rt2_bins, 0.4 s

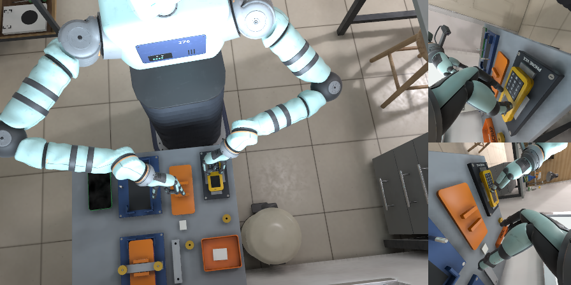R 473 -93 90, 50 -4 -87, 8 100 0, 55, tips 12 -7 104, 13 84 105, 5 37 62. L 421 60 42, 50 -3 -87, 6 100 0, 15, tips 12 -20 104, 13 -58 106, 5 -36 63. Camera 621 18 1179, -25 5 -97, 18 98 0

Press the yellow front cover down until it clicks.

0 128 128 128 128 128 128 82 128 128 128 128 128 128 128 128 128 128 128 123 128 128 128 207 128 128 128 128 128 128 128 128 128
